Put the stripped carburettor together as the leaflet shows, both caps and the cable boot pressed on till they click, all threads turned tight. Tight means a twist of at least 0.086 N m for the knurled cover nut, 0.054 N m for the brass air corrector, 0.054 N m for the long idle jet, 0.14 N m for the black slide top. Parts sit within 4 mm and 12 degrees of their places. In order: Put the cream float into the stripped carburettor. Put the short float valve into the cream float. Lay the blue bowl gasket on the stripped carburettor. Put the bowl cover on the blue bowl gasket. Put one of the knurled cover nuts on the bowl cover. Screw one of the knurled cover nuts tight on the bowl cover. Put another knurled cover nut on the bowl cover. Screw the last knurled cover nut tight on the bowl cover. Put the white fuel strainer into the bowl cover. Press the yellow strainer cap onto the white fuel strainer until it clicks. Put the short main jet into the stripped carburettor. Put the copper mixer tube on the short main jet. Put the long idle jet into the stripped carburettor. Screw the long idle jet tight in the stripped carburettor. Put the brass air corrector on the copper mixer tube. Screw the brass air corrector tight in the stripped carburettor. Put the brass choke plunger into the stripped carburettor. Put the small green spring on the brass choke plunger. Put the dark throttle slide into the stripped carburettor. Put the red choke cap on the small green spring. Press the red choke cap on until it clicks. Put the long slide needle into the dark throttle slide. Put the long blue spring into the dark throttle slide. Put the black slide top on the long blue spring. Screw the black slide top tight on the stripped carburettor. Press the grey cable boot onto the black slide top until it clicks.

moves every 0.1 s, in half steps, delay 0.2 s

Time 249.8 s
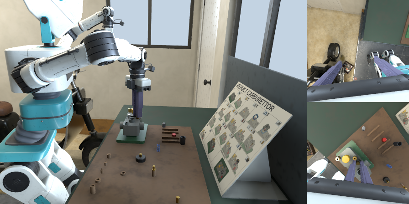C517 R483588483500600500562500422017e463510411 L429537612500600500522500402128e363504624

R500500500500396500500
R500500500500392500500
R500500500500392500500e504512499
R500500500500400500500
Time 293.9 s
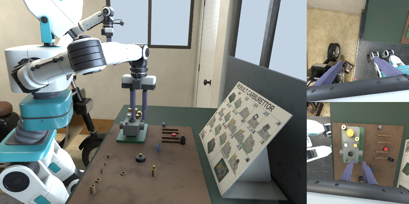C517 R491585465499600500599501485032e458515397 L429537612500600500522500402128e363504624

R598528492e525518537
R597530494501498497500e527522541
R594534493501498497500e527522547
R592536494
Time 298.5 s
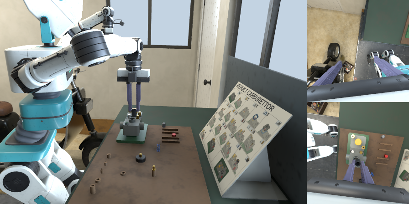C517 R478579473501600500600499493021e458510401 L429537612500600500522500402128e363504624

hold
hold
R501510502
R501518502
R500522500
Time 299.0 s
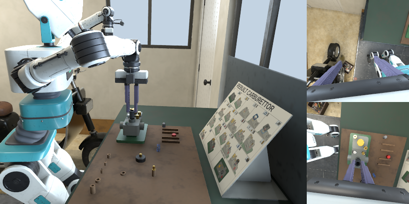C517 R478580474500600500600500493021e458511401 L429537612500600500522500402128e363504624

R500522500
R500520500
R500518500
R500512500
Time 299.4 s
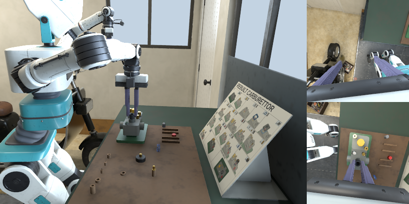C517 R478585474500600500600500493021e459513401 L429537612500600500522500402128e363504624

hold
hold
hold
R500498500500500500510
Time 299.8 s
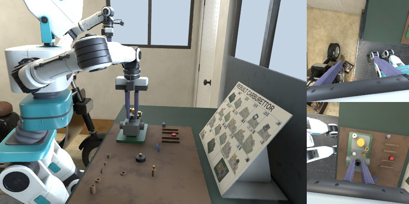C517 R478587474500600500600500493021e459513401 L429537612500600500522500402128e363504624

R500498500500500500506
R500500500
hold
hold
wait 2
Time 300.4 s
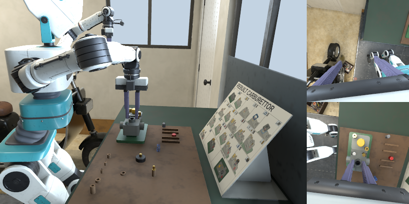C517 R478587474500600500600500493027e459513401 L429537612500600500522500402128e363504624

hold
R511478500
R526462501500500500503
R557478503
R586506505
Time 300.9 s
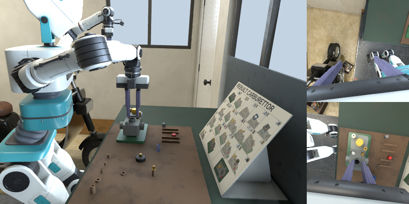C517 R481583474500600500600500493027e459512401 L429537612500600500522500402128e363504624

R595530506e523514538
R593544507499498498500
R590550506
R588554506
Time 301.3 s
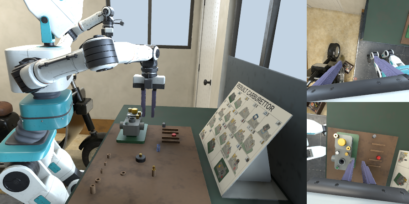C517 R500588475499600500600501494030e464515409 L429537612500600500522500402128e363504624

R586556505
R579554504
R562542504501498497500
R542530503
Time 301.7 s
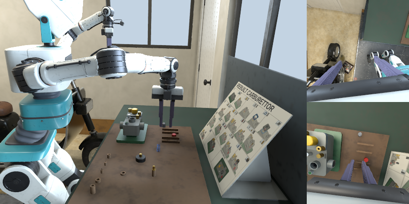C517 R519600476499600500600501494030e469524420 L429537612500600500522500402128e363504624

R522516502
R507504502499500498500
hold
R500500500
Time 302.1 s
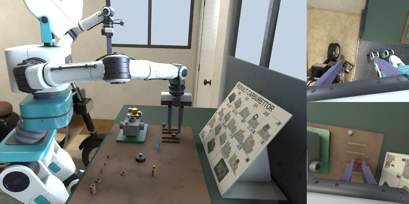C517 R524604476500600500600500495030e471527425 L429537612500600500522500402128e363504624

R500502500
R501510502
R502518506
R501520504
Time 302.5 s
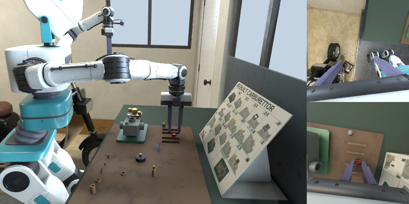C517 R524604477500600500600500495030e471527425 L429537612500600500522500402128e363504624

R501516502
R500508500
hold
R499500498500500500495
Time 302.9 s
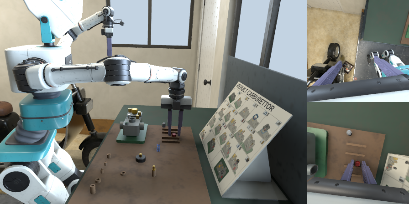C517 R525608477500600500600500495030e471529426 L429537612500600500522500402128e363504624

hold
R500500500
R501500502500500500495
R500500500500500500495
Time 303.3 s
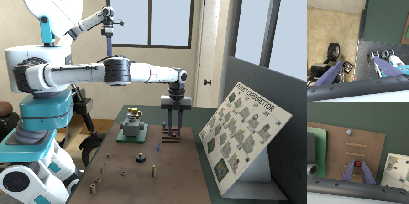C517 R525608477500600500600500495025e471529425 L429537612500600500522500402128e363504624

R500500500500500500495
R500500500500500500495
hold
R500500500500500500495
hold
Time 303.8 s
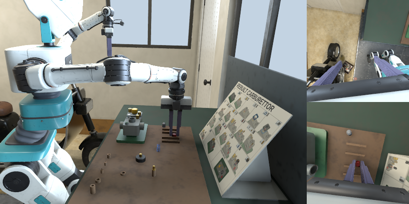C517 R525608477500600500600500495019e471529425 L429537612500600500522500402128e363504624

hold
R500488500
R496472500
R477452496500502500500
R454436492500504500500
R432436486500506500500e476450445
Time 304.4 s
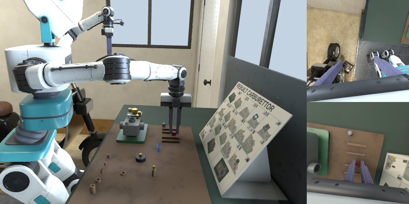C517 R522602477500600500600500494019e470526423 L429537612500600500522500402128e363504624

R416444483501506502500
R407450483500506504500
R405456481499506503500
R402464480499506503500
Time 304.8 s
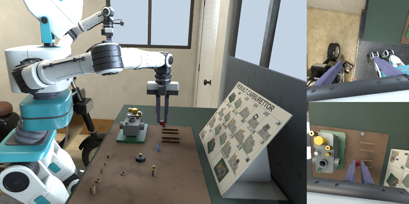C517 R505589473501600500600499490019e464516410 L429537612500600500522500402128e363504624

R400470481500506504500
R400480481500506504500
R407494483499506503500e472488462
R433512488
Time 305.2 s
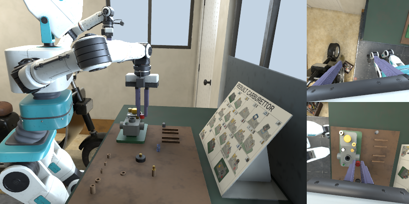C517 R483582469501600500599499486019e457513398 L429537612500600500522500402128e363504624

R461524494501502502500
R481518497
hold
hold
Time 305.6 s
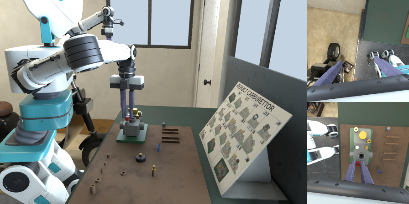C517 R473585467501600500599499484019e455513394 L429537612500600500522500402128e363504624

hold
R501512502500500500490
R501522502
R500516500
hold
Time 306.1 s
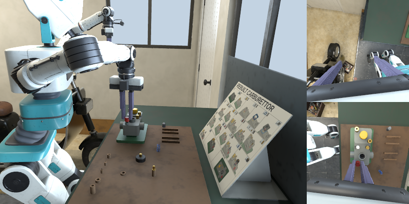C517 R473587468500600500599500484019e455514394 L429537612500600500522500402128e363504624

R499508496
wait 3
R499506496
R499504496
hold
R501504497
hold
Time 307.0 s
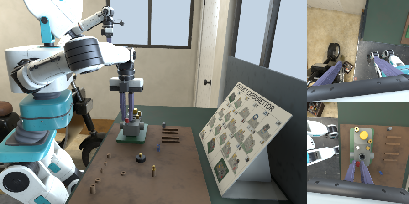C517 R473587468501600501599500484019e455514394 L429537612500600500522500402128e363504624

R499504498
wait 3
R499504496
R499504498
hold
R499506498
R499508498
hold
hold
R499500498
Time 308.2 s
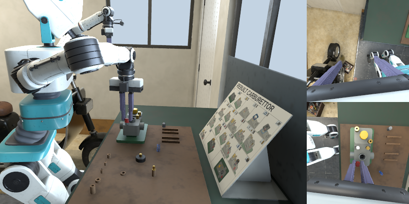C517 R473587468501600500599499484019e455514394 L429537612500600500522500402128e363504624

R499492498
R500490500
hold
hold
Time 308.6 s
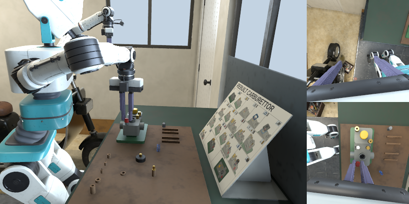C517 R473586467500600500599500484019e455514394 L429537612500600500522500402128e363504624

hold
R499506498
R499510498
R502506499
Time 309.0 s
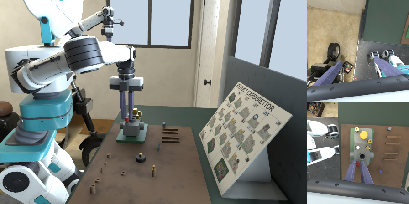C517 R473586467500600500599500484019e455514394 L429537612500600500522500402128e363504624

hold
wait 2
R498500501
R497500499
R499500498
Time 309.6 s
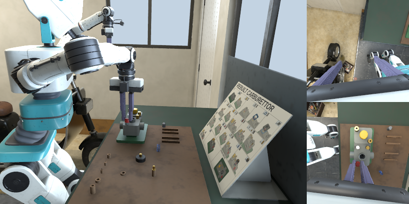C517 R473587467500600500599500484019e455514394 L429537612500600500522500402128e363504624

hold
hold
R501502502
R501504502
R500506500
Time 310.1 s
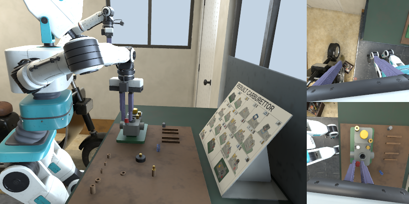C517 R473587467500600500599500484019e455514394 L429537612500600500522500402128e363504624

R500508500
hold
hold
R500498500
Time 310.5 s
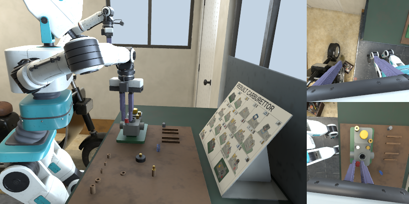C517 R473587467501600500599499484019e455514394 L429537612500600500522500402128e363504624

R500490500
R500488500
hold
hold
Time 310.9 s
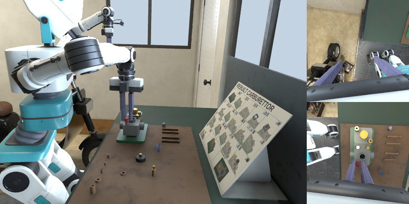C517 R473586467500600500599500484019e455514394 L429537612500600500522500402128e363504624

hold
R500506500
R498510501
R500506500
hold
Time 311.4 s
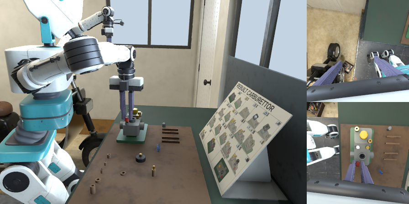C517 R473587467500600500599500484019e455514394 L429537612500600500522500402128e363504624

R500500500
hold
hold
R497500499
R499500498
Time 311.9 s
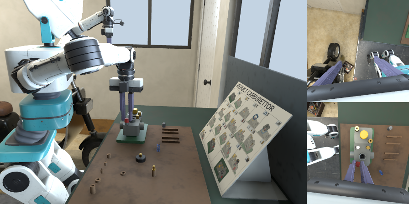C517 R473587467500600500599500484019e455514394 L429537612500600500522500402128e363504624

hold
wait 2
R500506500
R500510500
hold
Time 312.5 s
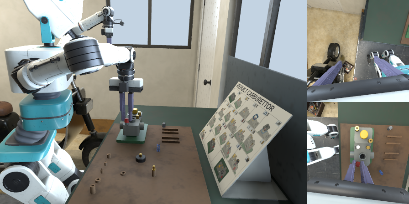C517 R473587467500600500599500484019e455514394 L429537612500600500522500402128e363504624

hold
R499510503
R499516503e501496504
R499516503e501498504
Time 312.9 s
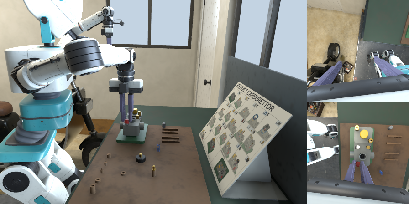C517 R473588467501600500599499483019e455515394 L429537612500600500522500402128e363504624

R498516501501500502500
hold
hold
R499506503
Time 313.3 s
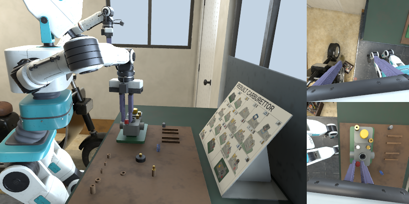C517 R473588467501600500599499483019e455514394 L428537612500600500522500402128e363504624

R499496503
hold
R499496503
hold
hold
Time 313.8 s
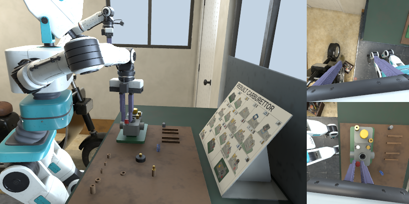C517 R473588467500600500599500483019e455514394 L429537612500600500522500402128e363504624

R501496502
R501494502
R500500500
R500508500
hold
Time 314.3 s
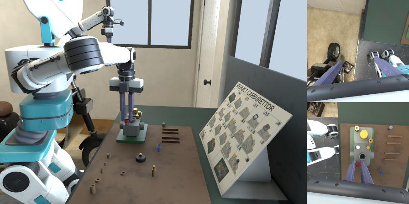C517 R473587467500600500599500483019e455514394 L429537612500600500522500402128e363504624

hold
R500510500
R499512503
R499514503
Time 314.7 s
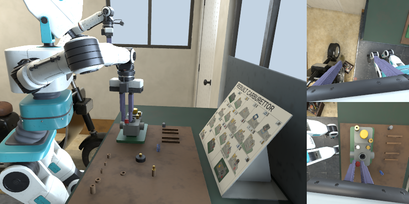C517 R473588467500600500599500483019e455514394 L429537612500600500522500402128e363504624

R499516503
hold
hold
hold
R499506503
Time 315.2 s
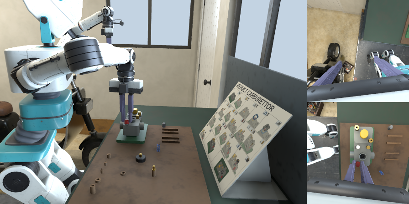C517 R473588467501600500599499483019e455514394 L428537612500600500522500402128e363504624

R499496503
hold
R499496503
hold
hold
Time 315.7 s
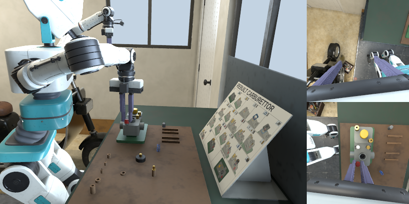C517 R473588467500600500599500483019e455514394 L429537612500600500522500402128e363504624

R501496502
R501494502
R500500500
R500508500
hold
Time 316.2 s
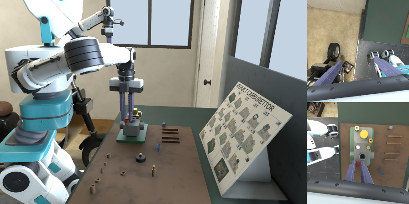C517 R473587467500600500599500483019e455514394 L429537612500600500522500402128e363504624

hold
R500510500
R499512503
R499516503
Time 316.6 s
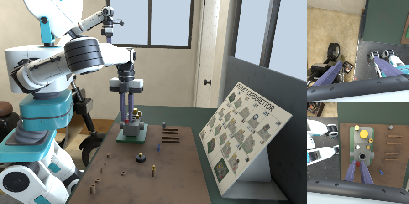C517 R473588467500600500599500483019e455514394 L429537612500600500522500402128e363504624

R499518503
hold
hold
R499518503
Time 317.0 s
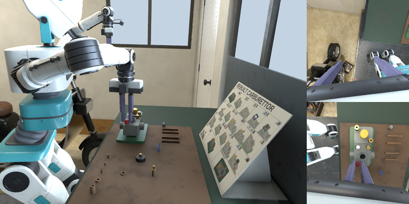C517 R473588467501600500599499483019e455514394 L428537612500600500522500402128e363504624

hold
hold
R499506503
R499496503
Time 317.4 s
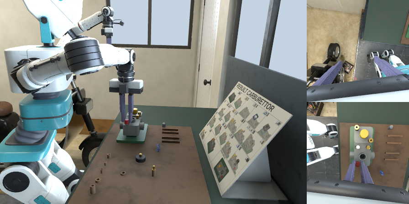C517 R473589467501600500599499483019e456515394 L428537612500600500522500402128e363504624

R499494503
hold
hold
hold
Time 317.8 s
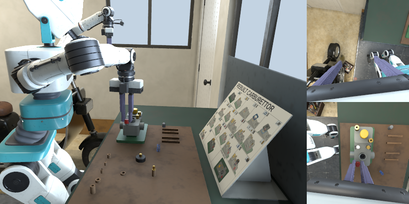C517 R473588467500600500599500483019e455514394 L429537612500600500522500402128e363504624

R501496502
hold
R501500502
R501504502
R500506500
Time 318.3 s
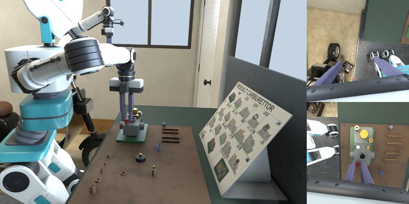C517 R473588467500600500599500483019e455514394 L429537612500600500522500402128e363504624

hold
hold
hold
R499500503500500500510
R499500503500500500507
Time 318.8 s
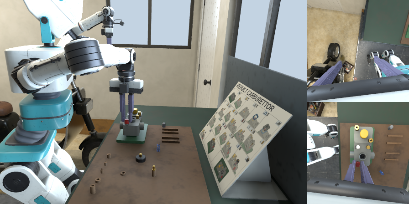C517 R473588467500600500599500483019e455515394 L429537612500600500522500402128e363504624

hold
hold
hold
hold
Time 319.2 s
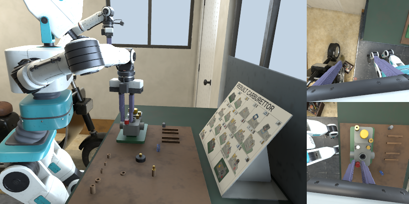C517 R473588467500600500599500483026e456514394 L429537612500600500522500402128e363504624

hold
R500500494
R500498489
hold
hold
